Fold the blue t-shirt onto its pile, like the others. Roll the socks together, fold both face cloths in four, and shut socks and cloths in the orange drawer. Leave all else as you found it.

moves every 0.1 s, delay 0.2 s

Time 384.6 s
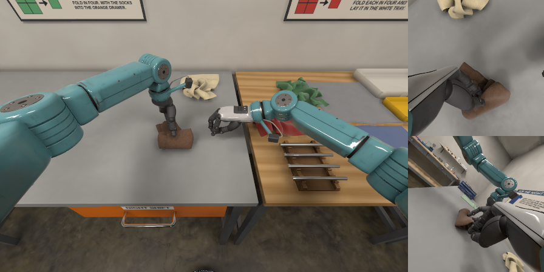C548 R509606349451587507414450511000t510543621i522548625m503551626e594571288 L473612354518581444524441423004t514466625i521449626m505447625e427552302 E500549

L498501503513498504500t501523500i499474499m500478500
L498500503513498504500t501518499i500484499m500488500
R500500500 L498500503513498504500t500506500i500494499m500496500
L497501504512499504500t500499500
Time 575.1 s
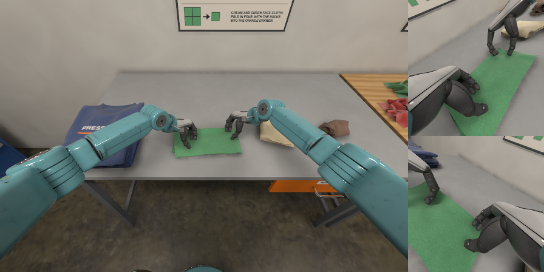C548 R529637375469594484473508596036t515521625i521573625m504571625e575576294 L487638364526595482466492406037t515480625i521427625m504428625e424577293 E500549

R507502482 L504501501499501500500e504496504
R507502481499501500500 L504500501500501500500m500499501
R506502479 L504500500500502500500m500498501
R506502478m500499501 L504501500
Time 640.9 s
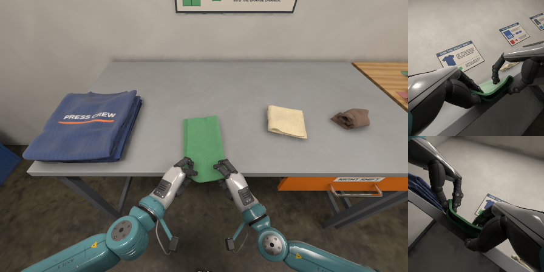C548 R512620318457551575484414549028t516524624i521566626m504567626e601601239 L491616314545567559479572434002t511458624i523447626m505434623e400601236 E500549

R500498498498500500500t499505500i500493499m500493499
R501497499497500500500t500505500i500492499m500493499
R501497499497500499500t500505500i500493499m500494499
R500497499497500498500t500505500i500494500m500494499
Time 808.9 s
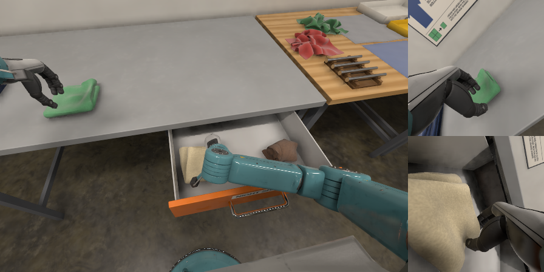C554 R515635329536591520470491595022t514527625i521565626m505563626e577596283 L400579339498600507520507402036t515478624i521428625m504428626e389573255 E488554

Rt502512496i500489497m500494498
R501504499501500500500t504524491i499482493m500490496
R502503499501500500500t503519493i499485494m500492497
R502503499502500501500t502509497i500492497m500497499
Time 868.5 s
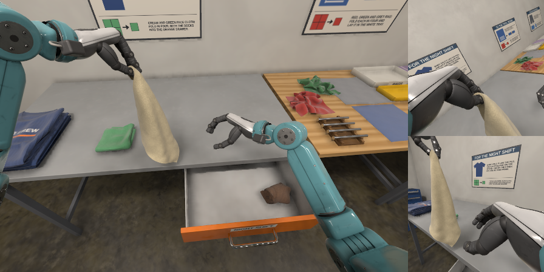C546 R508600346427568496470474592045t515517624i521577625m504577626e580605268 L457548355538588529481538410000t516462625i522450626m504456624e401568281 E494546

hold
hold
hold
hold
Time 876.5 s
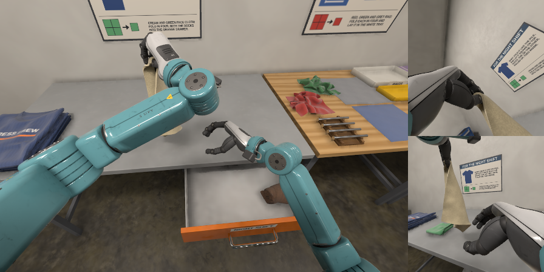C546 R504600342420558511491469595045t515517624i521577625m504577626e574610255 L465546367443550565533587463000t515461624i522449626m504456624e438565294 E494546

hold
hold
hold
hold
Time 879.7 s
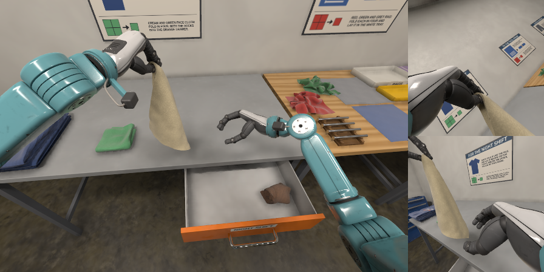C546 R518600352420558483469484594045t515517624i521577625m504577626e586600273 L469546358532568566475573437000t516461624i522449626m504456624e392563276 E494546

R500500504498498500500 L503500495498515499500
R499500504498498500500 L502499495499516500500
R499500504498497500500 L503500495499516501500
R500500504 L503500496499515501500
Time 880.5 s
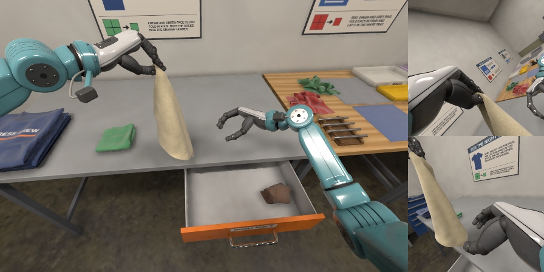C546 R518600355422557473461490592045t515517624i521577625m504577626e584596279 L473546354556571543449570450000t516461624i522450626m504456624e384547273 E494546

R499501504498498500500 L506500494499516501500
R499501504499498500500 L506500493499516501500
R499500504499498500500 L506500493499516500500
R499500504498497500500 L506500494499516500500
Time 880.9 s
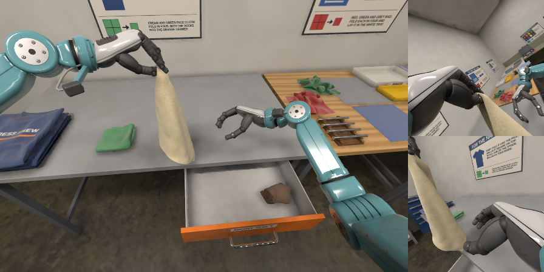C546 R517600356423556470459492591045t515517624i521577625m504577626e583595282 L475546351563572530440569460000t516461624i522450626m504456624e387551275 E494546

R499501504498497500500 L507500494500516501500
R499501504498498500500 L507499494500516501500e516498513
R498501504498498500500 L507499494499515500500
R498500504499498500500 L507499493499515500500
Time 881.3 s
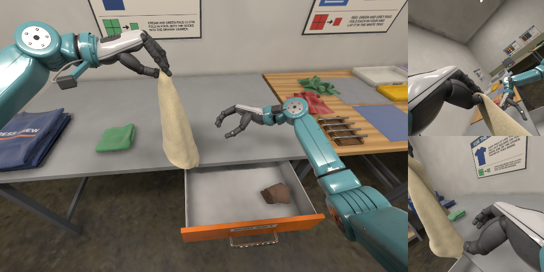C546 R517601358424555465455495589045t515517624i521577625m504577626e581592285 L478546348568572512431569477000t516460624i522450626m504456624e395555282 E494546

R498501503498497500500 L507500493499515501500
R499501504 L508500494499515501500
R498501504498498500500 L508500494499515501500
R497500504498497500500 L508500493499516501500
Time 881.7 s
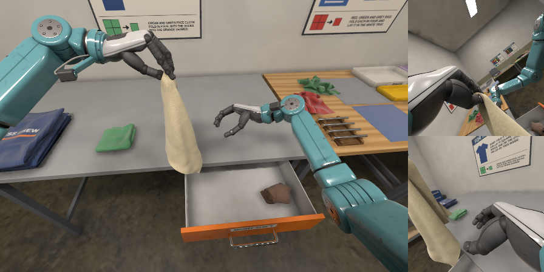C546 R516601359426554461452497588045t515517624i521577625m504577626e580590288 L481546345569573498428568490000t516460624i522450626m504457624e401554286 E494546

R497500503 L508500493499516501500
R497501503499498499500 L508500493499515501500
R498501503499498499500 L507500494499511501500
R499501502499498500500 L505500496499508501500
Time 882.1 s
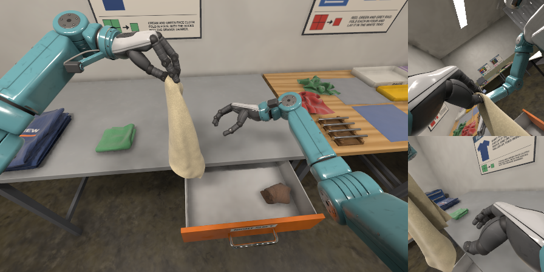C546 R515601361427553457449499586045t515517624i521577625m504577626e577587292 L484546341565573480427567508000t516460624i522450625m504457624e413550293 E494546

R499500501 L502500498
L501500499500502500500
hold
hold
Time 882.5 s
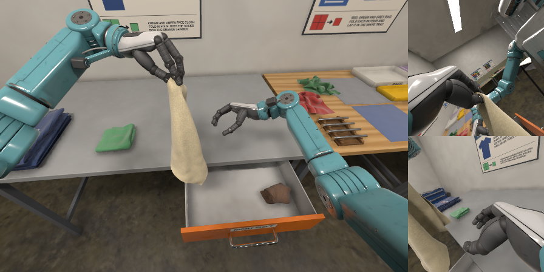C546 R514602361428553455447500585045t515517624i521577625m504577626e576586293 L485546339563573474427567513000t516460624i522450625m504457624e417549295 E494546

hold
hold
hold
hold
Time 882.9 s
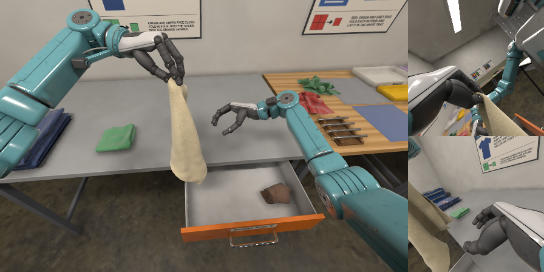C546 R514601361428553455447500585045t515517624i521577625m504577626e576586293 L486546339563573474427567513000t516460624i522450625m504457624e418549295 E494546

hold
hold
hold
hold
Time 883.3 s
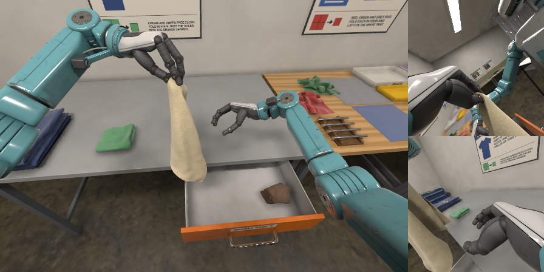C546 R514601361428553455447500585045t515517624i521577625m504577626e576586293 L486546339563573474427567513000t516460624i522450625m504457624e418549295 E494546

hold
hold
hold
hold
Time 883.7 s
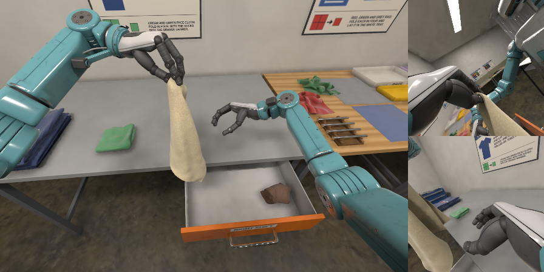C546 R514601361428553455447500585045t515517624i521577625m504577626e576586293 L486546339563573474427567513000t516460624i522450625m504457624e418549295 E494546

hold
hold
hold
hold
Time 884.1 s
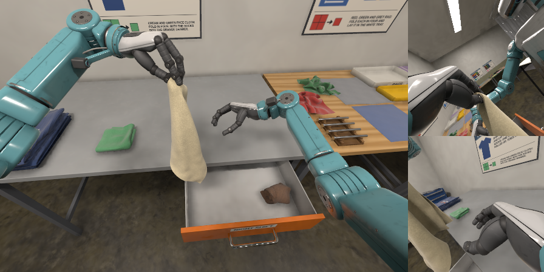C546 R514601361428553455447500585045t515517624i521577625m504577626e576586293 L486546339563573474427567513000t516460624i522450625m504457624e418549295 E494546

hold
hold
hold
hold
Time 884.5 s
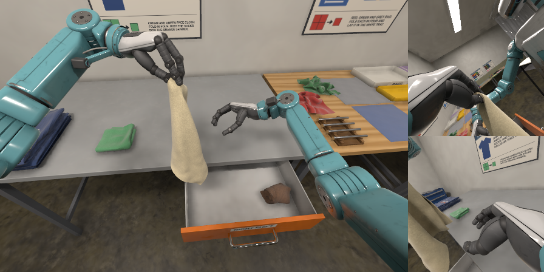C546 R514601361428553455447500585045t515517624i521577625m504577626e576586293 L486546339563573474427567513000t516460624i522450625m504457624e418549295 E494546

hold
hold
hold
hold
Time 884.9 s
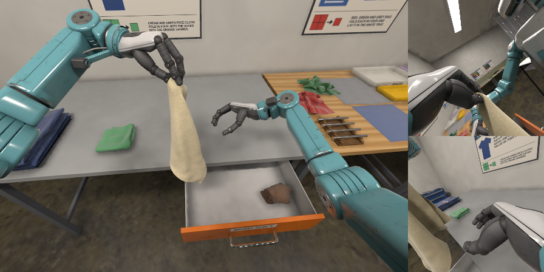C546 R514601361428553455447500585045t515517624i521577625m504577626e576586293 L486546339563573474427567513000t516460624i522450625m504457624e418549295 E494546

hold
hold
hold
hold
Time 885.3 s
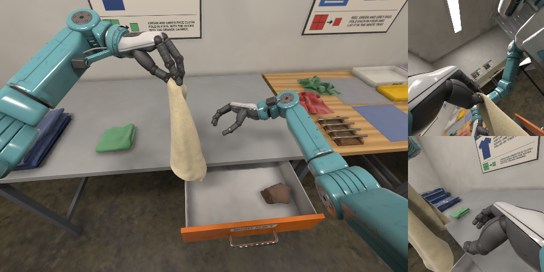C546 R514601361428553455447500585045t515517624i521577625m504577626e576586293 L486546339563573474427567513000t516460624i522450625m504457624e418549295 E494546

hold
hold
hold
hold
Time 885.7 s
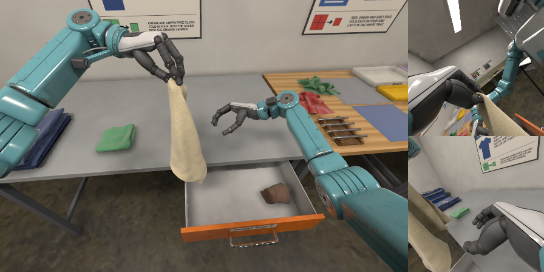C546 R514601361428553455447500585045t515517624i521577625m504577626e576586293 L486546339563573474427567513000t516460624i522450625m504457624e418549295 E494546

hold
hold
hold
hold
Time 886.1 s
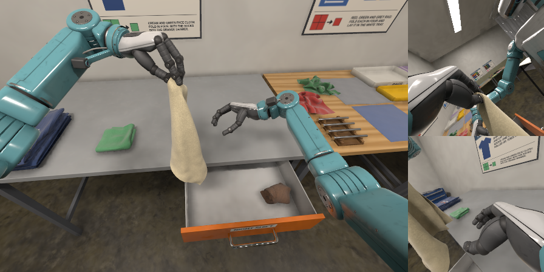C546 R514601361428553455447500585045t515517624i521577625m504577626e576586293 L486546339563573474427567513000t516460624i522450625m504457624e418549295 E494546

hold
hold
hold
hold
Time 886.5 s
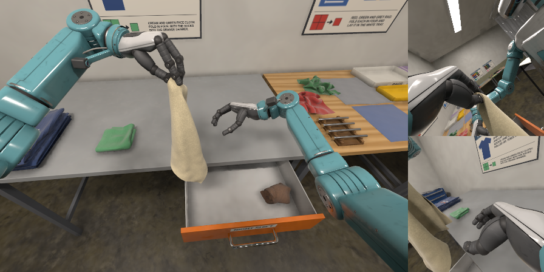C546 R514601361428553455447500585045t515517624i521577625m504577626e576586293 L486546339563573474427567513000t516460624i522450625m504457624e418549295 E494546

hold
hold
hold
hold
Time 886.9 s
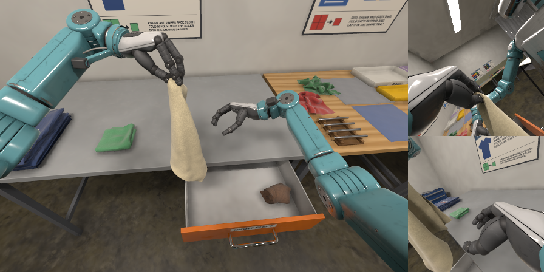C546 R514601361428553455447500585045t515517624i521577625m504577626e576586293 L486546339563573474427567513000t516460624i522450625m504457624e418549295 E494546

hold
hold
hold
hold
hold
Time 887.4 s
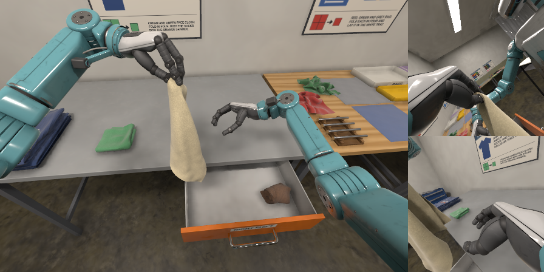C546 R514601361428553455447500585045t515517624i521577625m504577626e576586293 L486546339563573474427567513000t516460624i522450625m504457624e418549295 E494546

hold
hold
hold
hold
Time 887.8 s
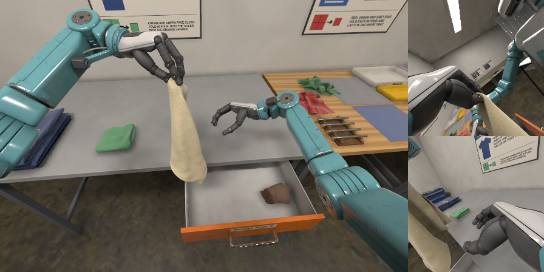C546 R514601361428553455447500585045t515517624i521577625m504577626e576586293 L486546339563573474427567513000t516460624i522450625m504457624e418549295 E494546

hold
hold
R495499501t500505500i500495500m500494500
R488498501
R481497502500499500500
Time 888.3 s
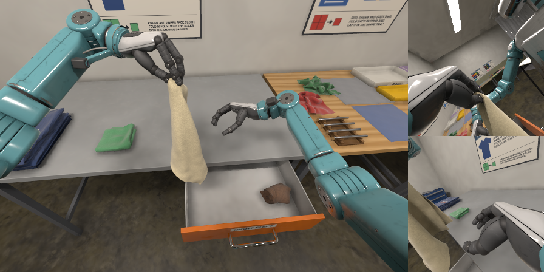C546 R514601361428553455447500585045t515517624i521577625m504577626e575586293 L486546339563573474427567513000t516460624i522450625m504457624e417549295 E494546

R478496503500498500500t500503500i500498500m500499499
R476496503500498500500t501510499i500494499m500497499
R476496503500498500500t500499500i500499500m500499500
R476495503500498500500t500498500m500501500
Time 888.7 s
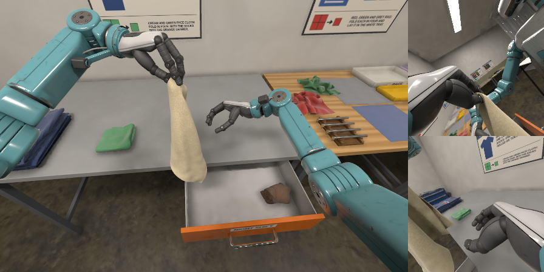C546 R506600362429553454446500584034t515522624i521571625m504571625e570584296 L486546339563573474427567513000t516460624i522450625m504457624e418549295 E494546

R476495503
R476496503500498500500m500501500
R477496503i500501500
R481497502500499500500
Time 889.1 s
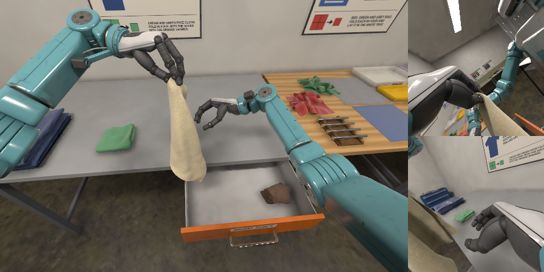C546 R496598363430553452443500582034t515522624i521571625m504571625e563580299 L486546339563573474427567513000t516460624i522450625m504457624e418549295 E494546

R487498502
R493499501
hold
hold
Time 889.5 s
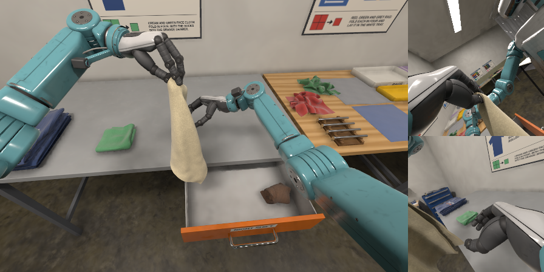C546 R489597364431553451442500581034t515522624i521571625m504571625e558578301 L486546339563573474427567513000t516460624i522450625m504457624e418549295 E494546

hold
R499501498
R497502497
R496502495
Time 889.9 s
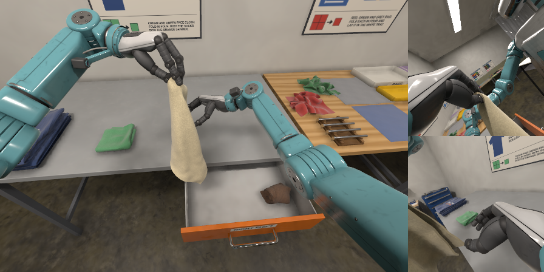C546 R489597364431553451442500582034t515522624i521571625m504571625e558578301 L486546339563573474427567513000t516460624i522450625m504457624e418549295 E494546

R494502493500499500500
R493503493
R492503494
R492502494
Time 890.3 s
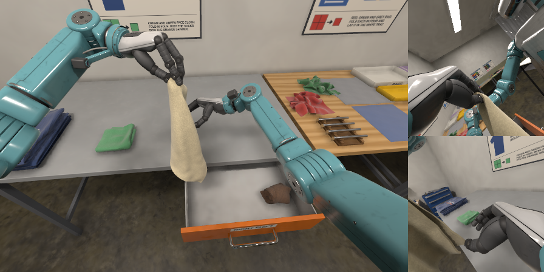C546 R486598361431553450442500581034t515522624i521571625m504571625e558580299 L486546339563573474427567513000t516460624i522450625m504457624e417549295 E494546

R492502495
R492501495
R491501495
R491501495
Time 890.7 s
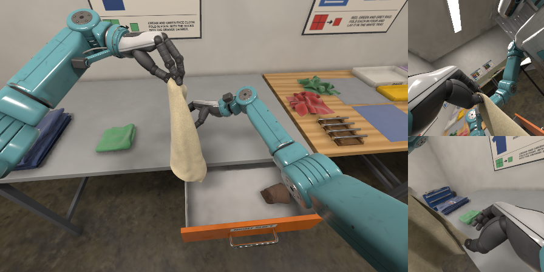C546 R483599359431553450442500581034t515522624i521571625m504571625e557582298 L486546339563573474427567513000t516460624i522450625m504457624e417549295 E494546

R492501496
R493501497
R495500498
hold
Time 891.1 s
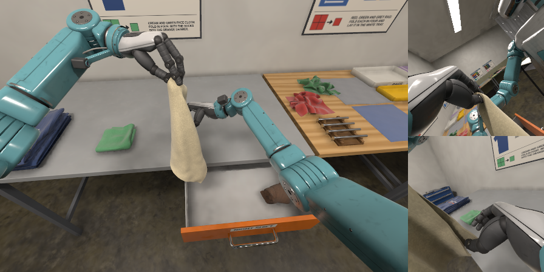C546 R479599357431553450442500581034t515522624i521571625m504571625e556583297 L486546339563573474427567513000t516460624i522450625m504457624e418549295 E494546

R499500499
hold
hold
hold
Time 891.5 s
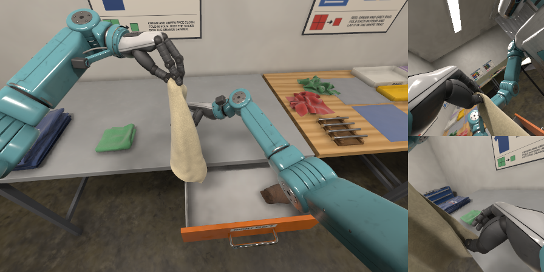C546 R479599357431553450442500581034t515522624i521571625m504571625e555584297 L486546339563573474427567513000t516460624i522450625m504457624e417549295 E494546

hold
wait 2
Rt500504500i500496500m500496500
R500499499
R500499498i500496500m500495500
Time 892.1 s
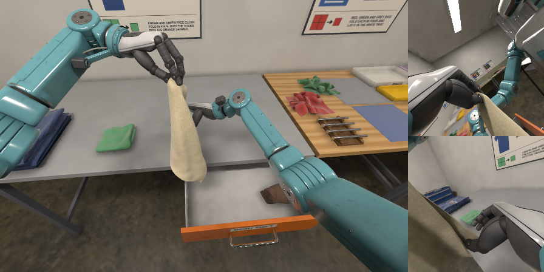C546 R479599357431553450442500581033t515523624i521571625m504570625e555584297 L486546339563573474427567513000t516460624i522450625m504457624e418549295 E494546

R500499497t500503500i500495500m500495500
R500499497t500503500m500496500
R500499497i500495500m500495500
R501499497t500503500i500495500m500495500
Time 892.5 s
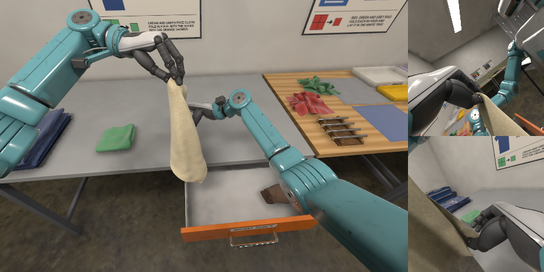C546 R478599356431553450442500581022t515527624i521565625m504564625e556584296 L486546339563573474427567513000t516460624i522450625m504457624e418549295 E494546

Rt500503500i500495500m500495500
R502500498t500503500i500495500m500495500
R502500498t500503500i500495500m500495500
R502500498t500504500i500495500m500495500
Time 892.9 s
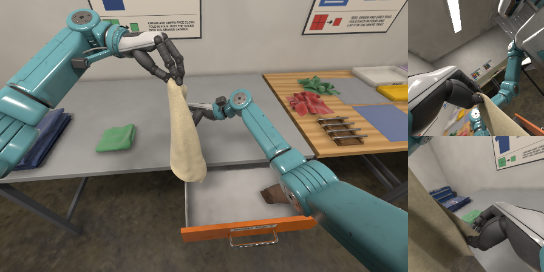C546 R479599355431553450442500581013t516530624i521559625m504558625e557585295 L486546339563573474427567513000t516460624i522450625m504457624e418549295 E494546

R501500498i500495500m500495500
R501500498t499504500i500494500m500495500
R501500498t499504500i500494499m500495500
R501500499t500504500i500494498m500495500
